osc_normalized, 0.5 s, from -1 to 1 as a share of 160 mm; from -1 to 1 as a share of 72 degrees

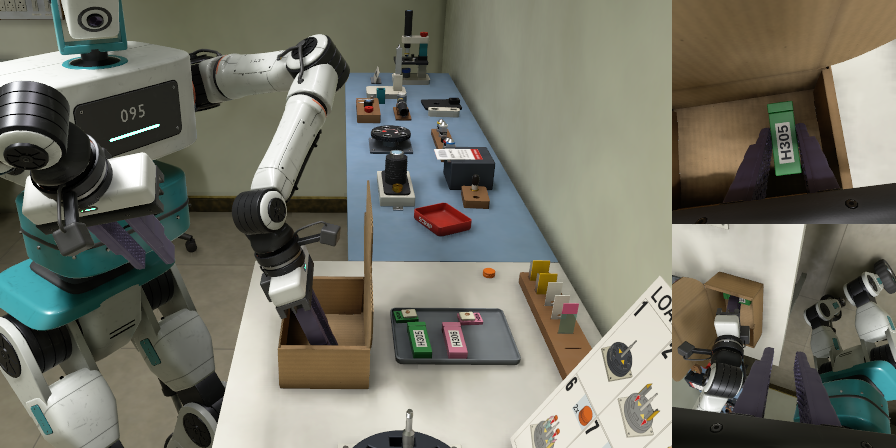R 436 -215 289, -19 57 -80, -80 -57 -21, 26. L 514 34 32, 30 22 -93, 58 -81 0, 30. Base. Camera 1034 -665 680, -53 73 -44, 81 59 0

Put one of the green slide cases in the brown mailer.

[0.000, 0.000, 0.000, 0.000, 0.000, 0.000, 0.60, 0.009, 0.005, -0.056, 0.000, 0.000, 0.000, 0.30, 0.000, 0.000, 0.000]
